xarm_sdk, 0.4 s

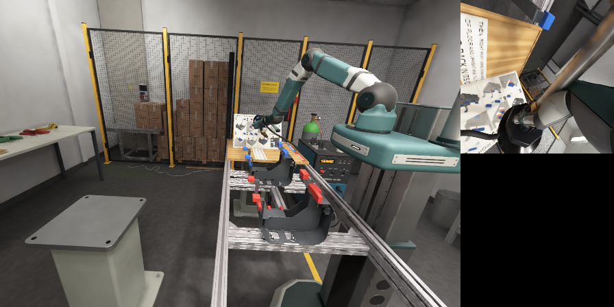R 348 -667 264, -16 -98 -11, 91 -10 -40, 32, tips 37 17 125, 22 63 128, 4 63 128. Base. Camera 567 689 517, -2 -94 -34, -100 0 5
arm.set_servo_cartesian([348.3, -666.8, 263.7, -105.4, 65.3, 156.6])
arm.set_gripper_position(281)
arm.move_thumb(36.7, 16.5, 125.5)
arm.move_index(22.3, 63.5, 128.1)
arm.move_middle(3.7, 63.0, 128.2)
base.move(0.0, 0.0, 0.0)

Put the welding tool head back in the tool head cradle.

arm.set_servo_cartesian([305.0, -634.7, 305.3, -105.7, 64.1, 154.6])
arm.set_gripper_position(154)
arm.move_thumb(15.3, 34.1, 124.5)
arm.move_index(20.8, 53.4, 125.5)
arm.move_middle(4.0, 55.3, 124.7)
base.move(0.1, 0.0, 0.0)
